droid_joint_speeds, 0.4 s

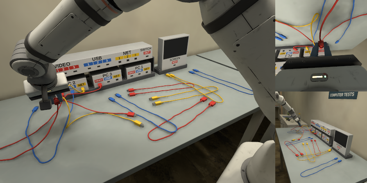R joints -34 37 83 -36 43 72, 679 313 114, 52 -13 -84, 25 97 1, 18. Torso joints 404. Camera 141 381 412, 65 -55 -53, -67 -74 -5

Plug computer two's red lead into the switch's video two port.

[0.25, -0.01, -0.24, 0.19, 0.10, -0.41, 0.91, 0.000]
